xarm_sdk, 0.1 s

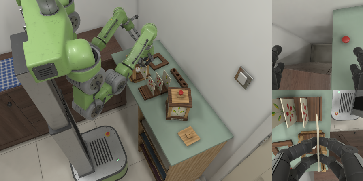R 440 50 248, -4 14 -99, -100 -1 4, 0, tips 18 -5 145, 18 7 146, -18 7 145, -18 -5 146. L 546 467 162, 48 31 -82, 5 -94 -32, 126, tips 18 74 147, 18 -74 147, -18 -74 147, -18 74 147. Base. Camera 45 -779 1188, 23 56 -80, 92 -39 -1
right.set_servo_cartesian([439.5, 49.8, 247.8, 177.6, 8.1, -89.7])
right.set_gripper_position(0)
right.move_thumb(18.4, -4.9, 145.4)
right.move_index(18.4, 6.7, 145.9)
right.move_middle(-18.4, 6.8, 145.4)
right.move_ring(-18.4, -4.9, 145.5)
left.set_servo_cartesian([546.0, 466.8, 162.5, -158.5, -28.0, -7.5])
left.set_gripper_position(850)
left.move_thumb(18.4, 74.0, 146.6)
left.move_index(18.4, -74.1, 146.5)
left.move_middle(-18.4, -74.1, 146.5)
left.move_ring(-18.4, 74.1, 146.5)
base.move(0.0, 0.0, 0.0)

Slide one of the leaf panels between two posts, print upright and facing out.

right.set_servo_cartesian([436.0, 94.2, 275.2, 178.5, 8.5, -89.6])
right.move_thumb(18.4, 30.1, 118.4)
right.move_index(18.4, -42.0, 100.3)
right.move_middle(-18.4, -39.7, 102.2)
right.move_ring(-18.4, 42.2, 101.5)
left.set_servo_cartesian([546.1, 466.8, 162.4, -158.6, -27.9, -7.4])
base.move(0.0, 0.1, 0.0)
